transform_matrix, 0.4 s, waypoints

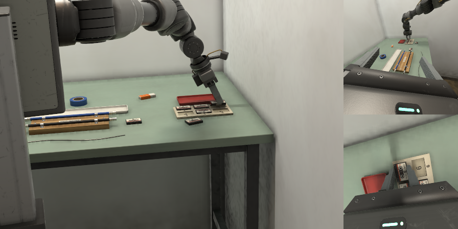R 540 -720 34, -6 -42 -91, -99 13 0, 32. L 502 52 227, 18 -98 -7, -93 -15 -34, 110. Camera -1234 -122 631, 92 -22 -33, -25 -97 -4
right matrix: -0.123 -0.991 -0.056 0.540 -0.898 0.135 -0.418 -0.720 0.422 -0.001 -0.907 0.034; gripper: 0.032
left matrix: -0.322 -0.929 0.181 0.502 -0.127 -0.147 -0.981 0.052 0.938 -0.339 -0.070 0.227; gripper: 0.110

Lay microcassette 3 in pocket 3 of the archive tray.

right matrix: -0.123 -0.991 -0.056 0.540 -0.898 0.135 -0.418 -0.720 0.422 -0.001 -0.907 0.028; gripper: 0.000
left matrix: -0.323 -0.929 0.181 0.502 -0.126 -0.147 -0.981 0.052 0.938 -0.339 -0.070 0.227
